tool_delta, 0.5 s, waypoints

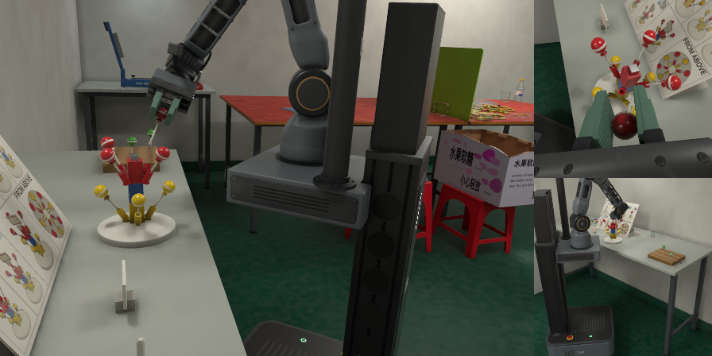R -215 160 937, -11 52 -85, -94 -33 -8, 25. Base. Camera 394, 1 30 95, 100 -5 0

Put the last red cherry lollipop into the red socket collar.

R503492534508506494499 B501500500
